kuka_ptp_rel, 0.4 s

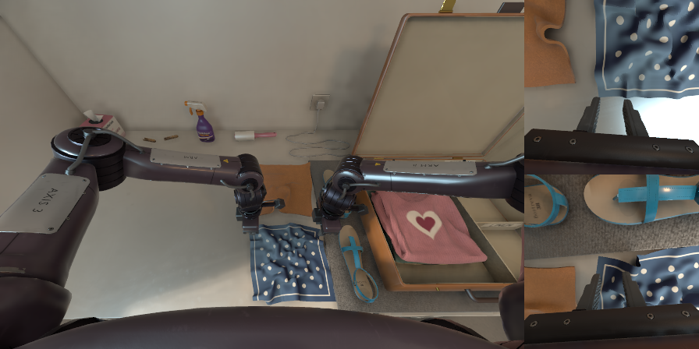R joints 86 46 -117 106 -61 -11 58, 408 -202 74, 0 0 -100, -100 -1 0, 31. L joints 82 16 -112 94 -66 -9 78, 412 34 73, 0 0 -100, -100 -1 0, 33. Torso joints 800. Base. Head 0 52. Camera 132 -1 724, 62 0 -79, 0 -100 0

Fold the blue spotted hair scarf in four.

R: PTP_REL {A1 -4.39, A2 -1.96, A3 -1.08, A4 -4.27, A5 3.98, A6 -1.71, A7 -2.41}
L: PTP_REL {A1 -3.66, A2 -1.15, A3 -2.08, A4 -3.84, A5 3.41, A6 -2.35, A7 -2.53}
